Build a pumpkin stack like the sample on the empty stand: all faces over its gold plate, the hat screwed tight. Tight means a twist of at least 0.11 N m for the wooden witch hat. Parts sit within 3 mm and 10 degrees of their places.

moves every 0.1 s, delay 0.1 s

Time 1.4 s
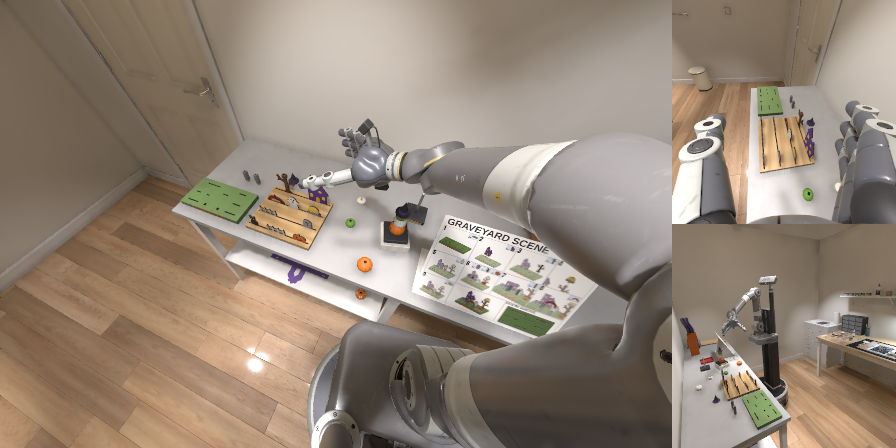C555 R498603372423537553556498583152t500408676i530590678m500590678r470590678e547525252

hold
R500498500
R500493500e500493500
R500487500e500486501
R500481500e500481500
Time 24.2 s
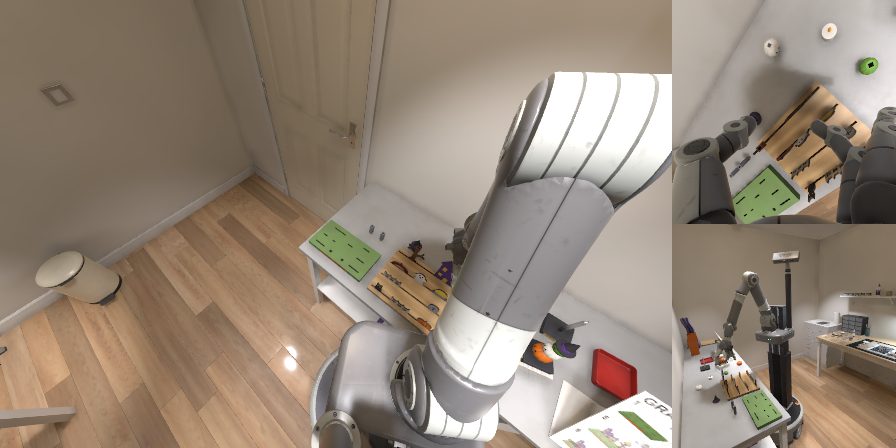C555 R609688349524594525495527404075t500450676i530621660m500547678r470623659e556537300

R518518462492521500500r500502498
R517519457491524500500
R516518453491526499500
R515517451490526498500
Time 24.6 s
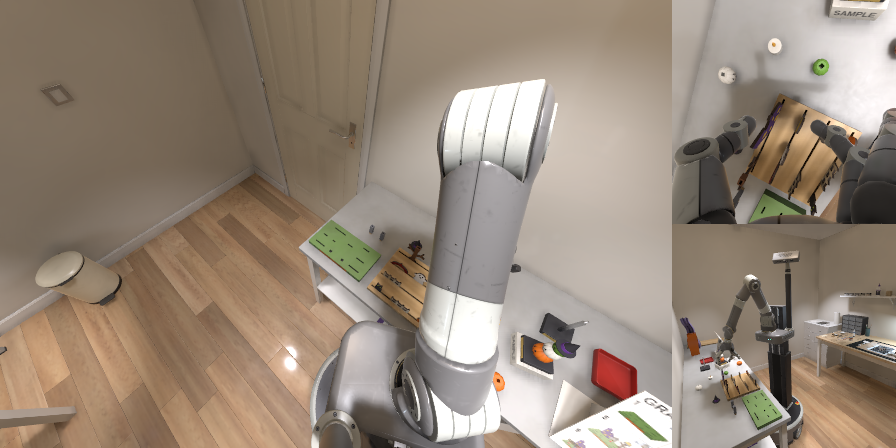C555 R617696331528596505463516409075t500450676i530625657m500547678r470625657e547545313

R512515450490525498500
R508513449489525498500
R505512448489525497500e483547534
R502510448489525496500
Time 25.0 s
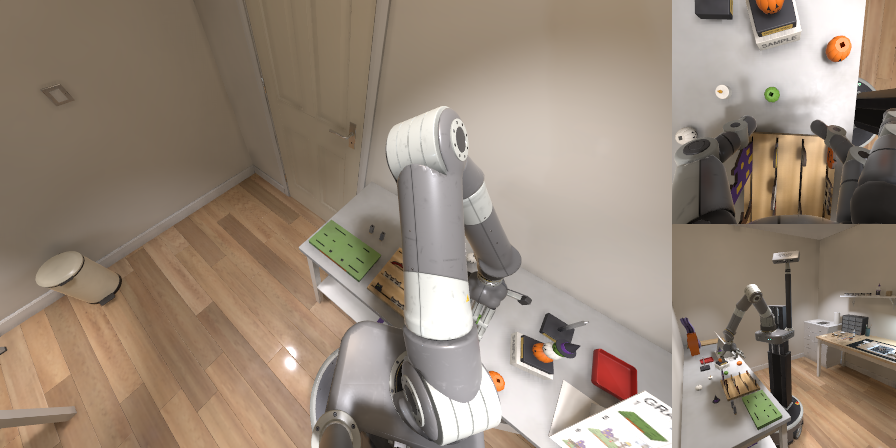C555 R622702308527594480430505428075t500450676i530625657m500547678r470625657e537562330

R500508449489524497500
R497505455489521497500
R497503463490517497500
R497502472493512497500
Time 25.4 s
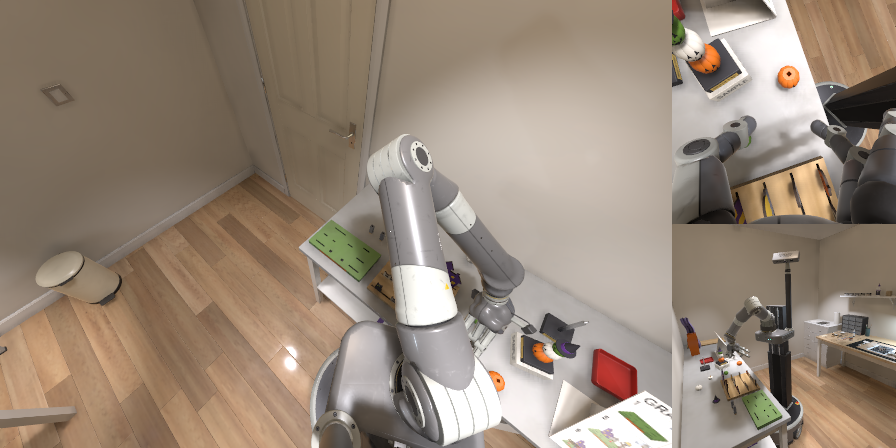C555 R621705287521588457410500456075t500450676i530625657m500548678r470625657e533582341

R497501481495508498500
R498500491
R499500498499501500500
hold
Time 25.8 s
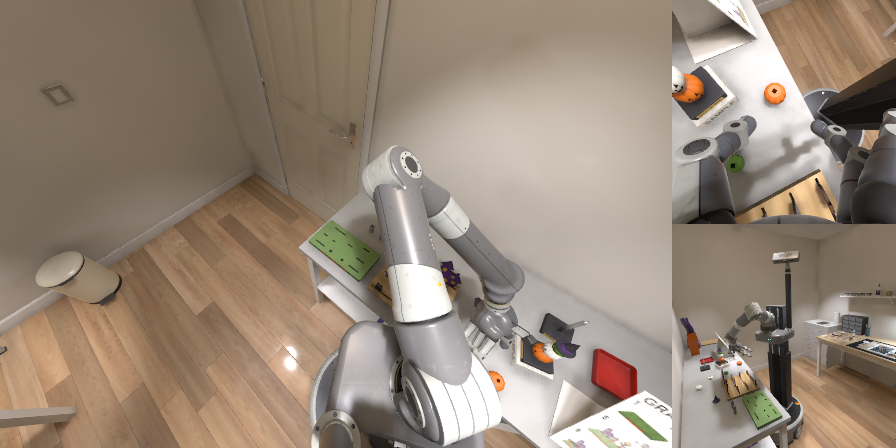C555 R620705280519585450406500465075t500450676i530625657m500548678r470625657e531591345

hold
R504507496
R508515490500499500500
R512522485500498500500
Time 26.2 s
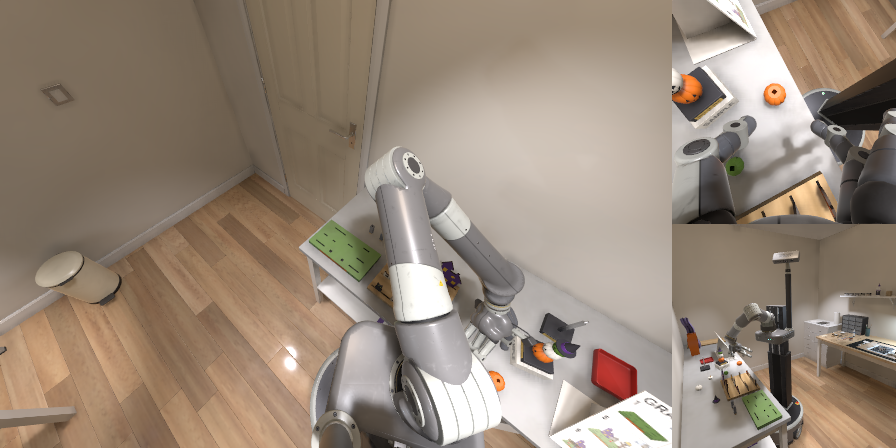C555 R621708278519585450406500465075t500450676i530625657m500548678r470625657e533592346

R514526482500498500500e543505504
R514527480501497500500e547503502
R514527480501497500500e549504499
R513526482500497500500
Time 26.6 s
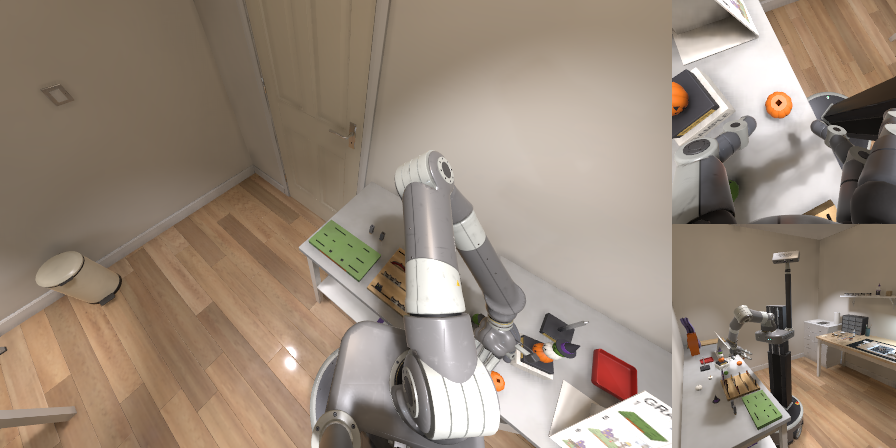C555 R627719270520585451408500462075t500450676i530625657m500548678r470625657e550595348

R511525486
R508523488501499500500
R505521491501499500500
R503518493
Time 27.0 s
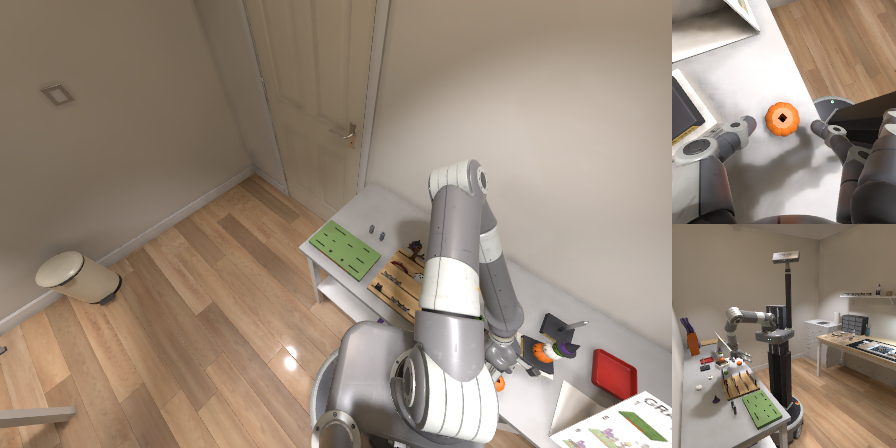C555 R632730264521585451409500460075t500450676i530625657m500548678r470625657e569599346

R502515496
R502512497
R502509497
R501505499e503504500
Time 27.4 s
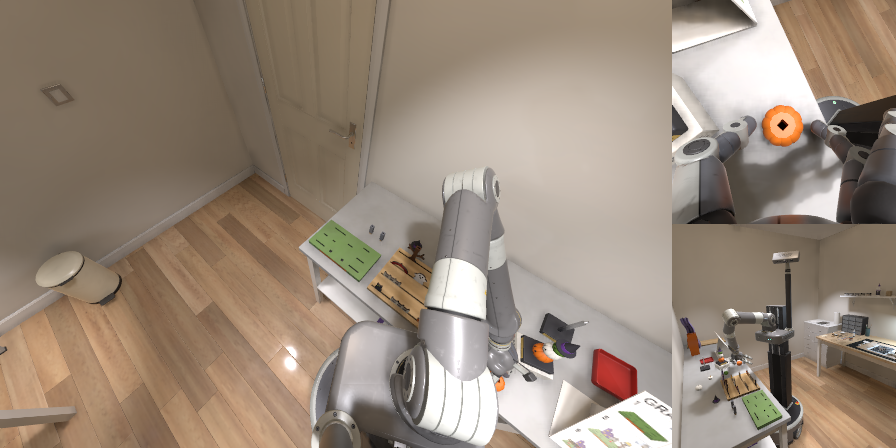C555 R632737261521585451409500459075t500450676i530625657m500548678r470625657e577602345

Re502500499
hold
hold
Rt500504500m500496500
Rt500505500m500495500
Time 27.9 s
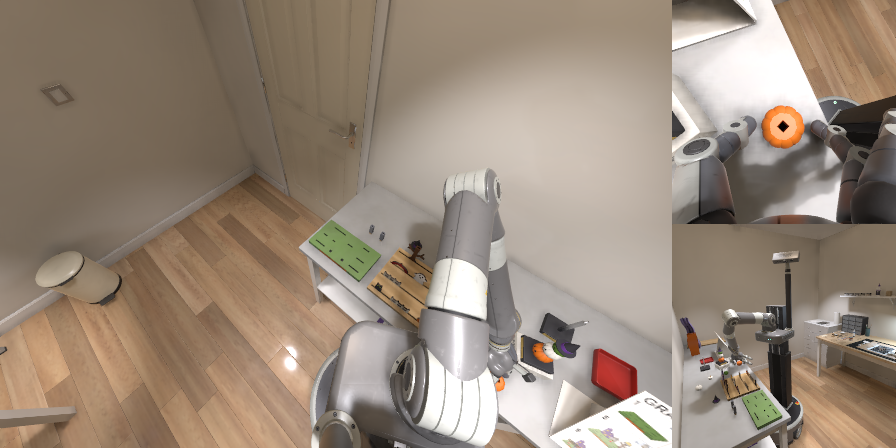C555 R633738262521585452409500459075t500450676i530625657m500548678r470625657e578603344

Rm500495500
Rt500505500m500495500
Rt500505500m500495500
Rt500505500m500495500
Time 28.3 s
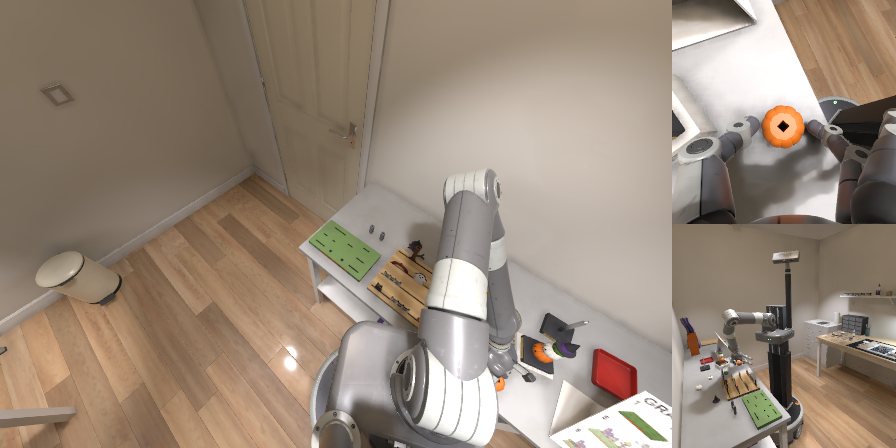C555 R633738262521585452409500459064t500455676i530625657m500542678r470625657e578603344

Rt500505500m500495500
Rt500506500m500495500
Rt500506500m500495500
Rt500502500m500495500
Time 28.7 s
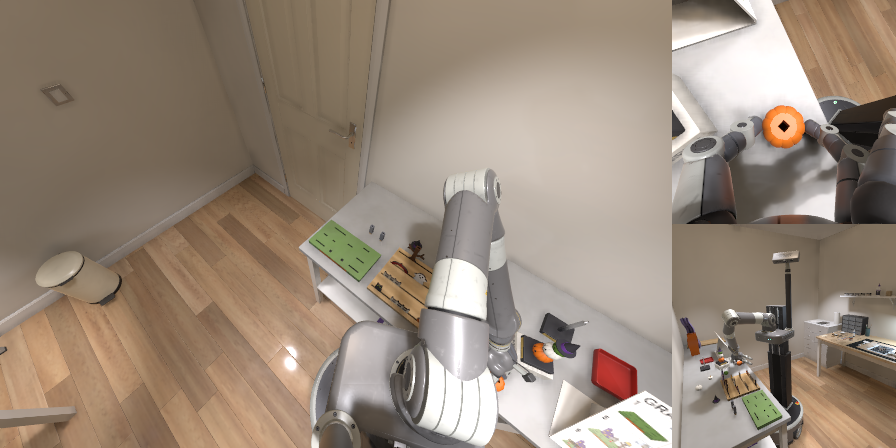C555 R633738262521585452409500459054t500460676i530625657m500537678r470625657e578603344

Rt500503499i500499501m500494499r500499501
Rt500509498i500495504m500486497r500494505
Rt500515496i500493506m500478493r500493506
Rt500515496i500493506m500477493r500492506
R500498500t500516496i500492506m500476493r500492506
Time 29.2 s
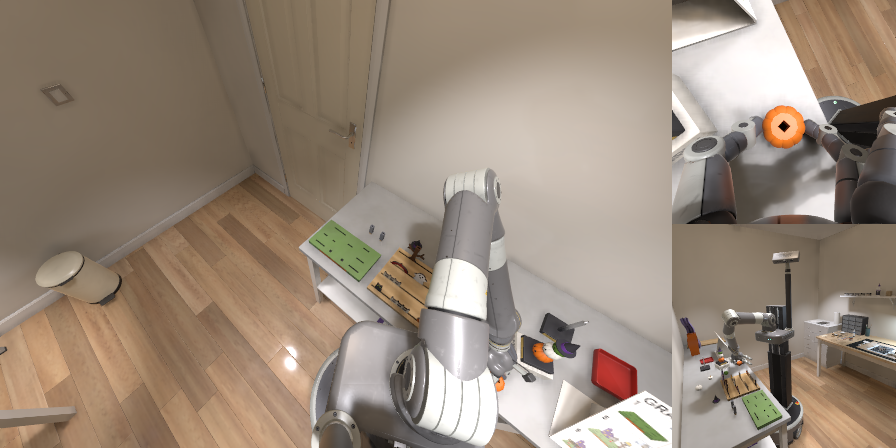C555 R633738262521585452409500459050t500461676i530621660m500535678r470621660e578603344

R500491500i500492506r500492506
R500482500i500492506r500492505
R501470500500497500500i500492505r500492505
R504459502500494500500i500492505r500492505
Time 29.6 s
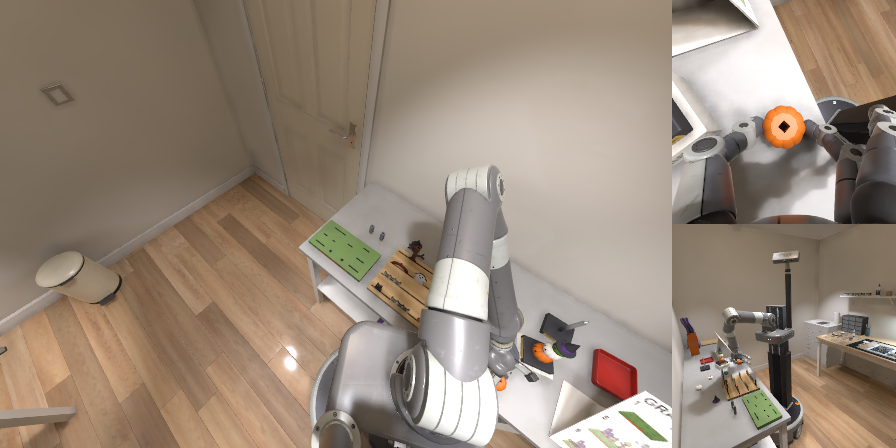C555 R633734262521585452409500459050t500462676i530612667m500535678r470611667e578599344

R507451504500490500500i500493504r500492505
R510446506499486500500i500492504r500492505
R515445508499483500500r500491504
R519447511500482500500i500494503r500493503
